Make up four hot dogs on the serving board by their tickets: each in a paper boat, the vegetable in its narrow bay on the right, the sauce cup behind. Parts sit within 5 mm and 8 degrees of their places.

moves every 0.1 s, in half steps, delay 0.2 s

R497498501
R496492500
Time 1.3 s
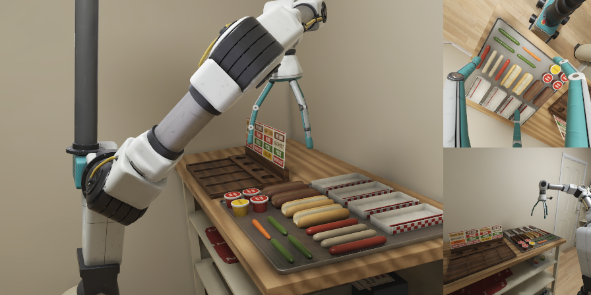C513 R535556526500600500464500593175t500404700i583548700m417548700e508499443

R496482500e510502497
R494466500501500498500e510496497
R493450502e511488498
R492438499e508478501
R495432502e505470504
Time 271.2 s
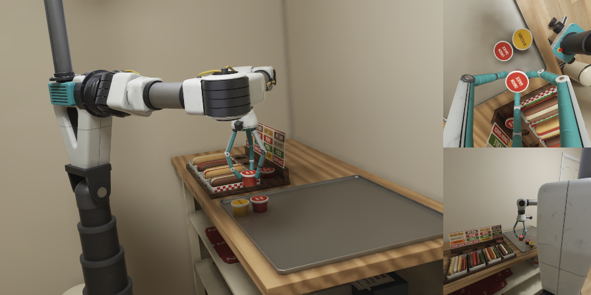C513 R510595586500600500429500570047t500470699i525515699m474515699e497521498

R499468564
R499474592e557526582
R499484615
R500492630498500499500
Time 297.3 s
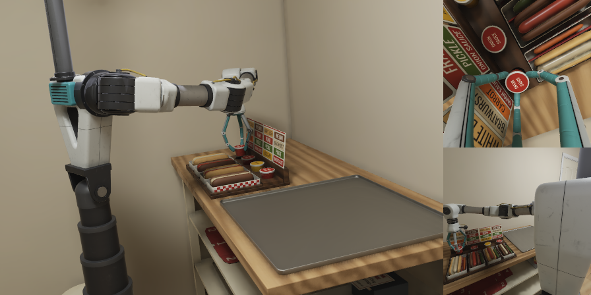C513 R506603708502600500429502570045t500472699i525514699m474515699e498536619

R494524498506500507500
R495534496
R497530497
hold
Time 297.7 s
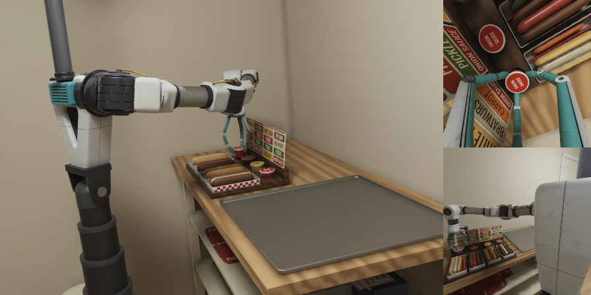C513 R506606708500600502429498570045t500472699i525514699m474515699e499539617

R496508500
hold
hold
hold
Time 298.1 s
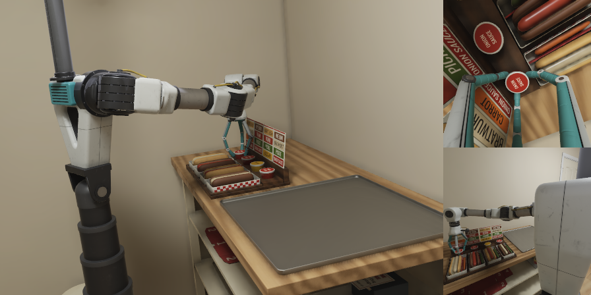C513 R506609708499600503429498570045t500472699i525514699m474515699e499540617

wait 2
Rt500504499i495497499m507497499
Rt500501500i498499500m502499500
Rt500499500i501500500m499500500
Rt500498500i501501500m499500500
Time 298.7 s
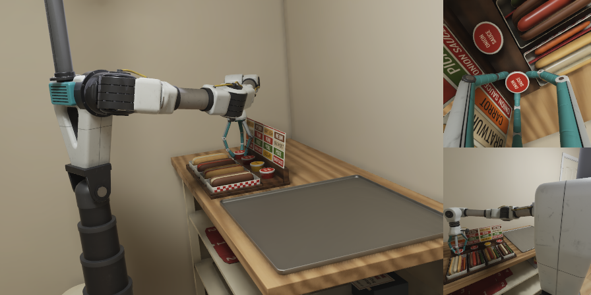C513 R506609708499600503429498570046t500472699i525514699m474516699e499540617

Rt500498500i502501500m499501500
Rt500498500i502501500m498501500
Rt500495500i505503500m496503500
Rt500495500i505503500m496502500
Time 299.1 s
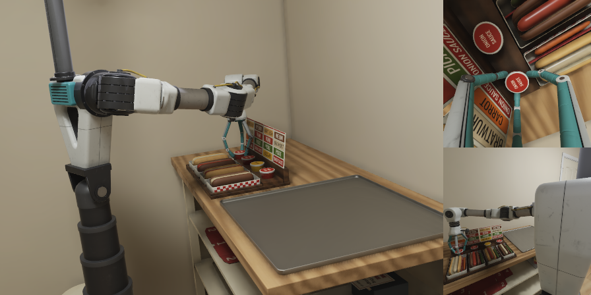C513 R506609708499600503429498570050t500469699i527516699m472516699e499540617

Rt500496500
hold
R498494499
R498478499i502501500
R494458498
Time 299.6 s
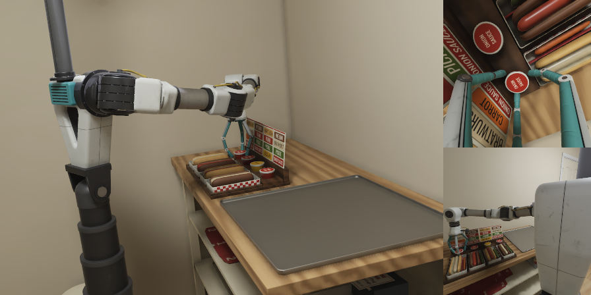C513 R506609708499600503429498570059t500464699i531518699m468518699e499540617

R485434488
R471420474
R449418448
R430424426498500499500
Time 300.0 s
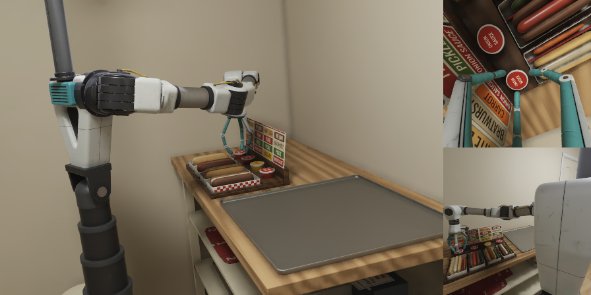C513 R505602708500600503429498570061t500464699i532519699m468518699e501537616

R413434407
R405442400496500500500e539480438
R402448396e538462440
R404450399496500500500e533448446
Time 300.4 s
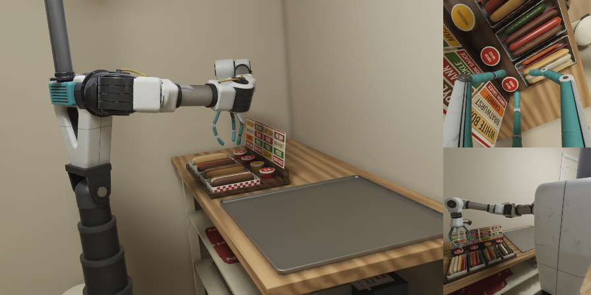C513 R494590696500600503429498570061t500464699i532519699m468518699e507535606

R410456406e526448454
R419464416495500502500e522454459
R435476435
R454486452
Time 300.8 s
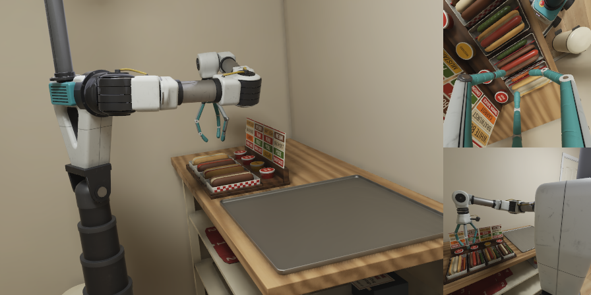C513 R480583680501600502429499570061t500464699i532519699m468518699e512527598

R468494471497500501500
R480496484
R488498491
hold
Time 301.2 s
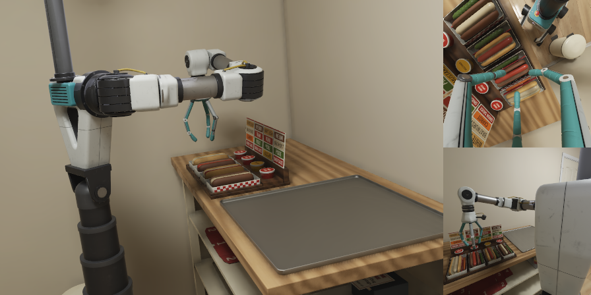C513 R473581672500600501429500570061t500464699i532519699m468518699e513525595

hold
R496498499
hold
hold
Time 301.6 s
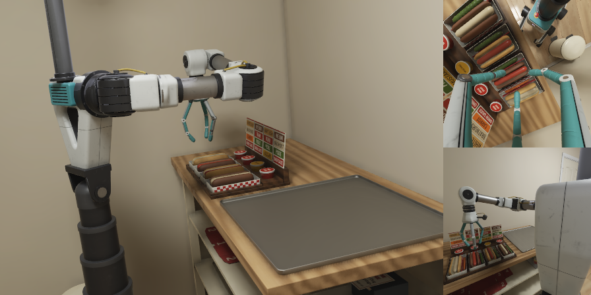C513 R472581672500600500429500570061t500464699i532519699m468518699e513525595

hold
hold
hold
hold
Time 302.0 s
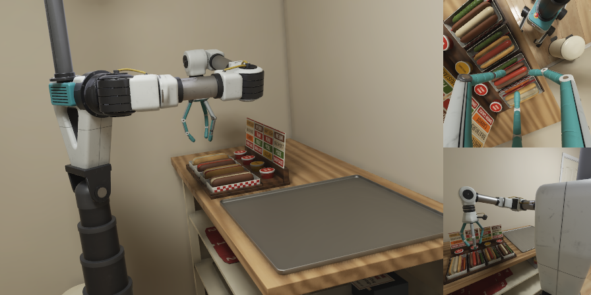C513 R472581671500600500429500570061t500464699i532519699m468518699e513525595

hold
hold
hold
hold
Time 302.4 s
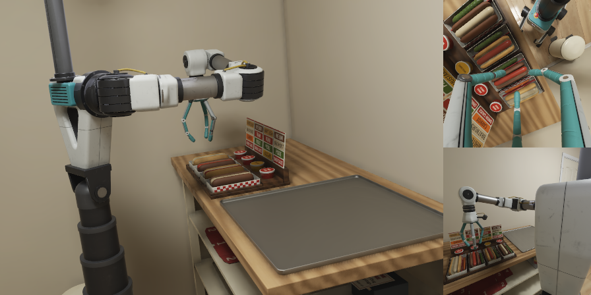C513 R472581671500600500429500570061t500464699i532519699m468518699e513525595

done
